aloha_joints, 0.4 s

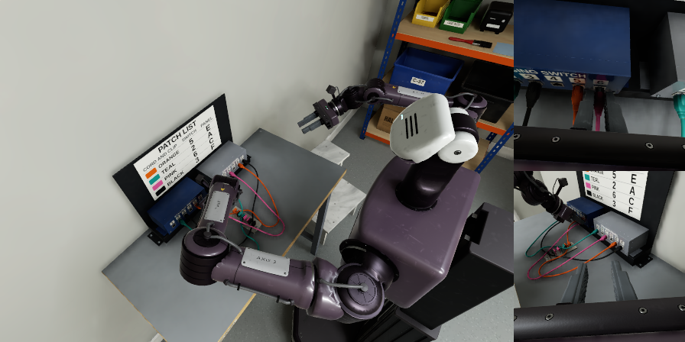R joints 107 103 -107 119 -31 32 -110, 478 -280 234, 53 75 -39, 82 -58 0, 30. L joints 103 28 -122 92 -44 -27 -30, 656 121 71, 67 -1 -75, -1 -100 0, 13. Torso joints 727. Base. Camera 83 458 965, 43 -49 -76, -79 -61 -6
[1.790, 0.484, -2.125, 1.599, -0.764, -0.463, -0.531, 0.11, 1.873, 1.795, -1.874, 2.084, -0.548, 0.567, -1.928, 0.27, 0.727, 0.000, 0.000, 0.000]

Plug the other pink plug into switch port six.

[1.784, 0.453, -2.136, 1.521, -0.728, -0.435, -0.559, 0.00, 1.871, 1.782, -1.881, 2.072, -0.540, 0.566, -1.926, 0.27, 0.728, 0.000, 0.000, 0.000]
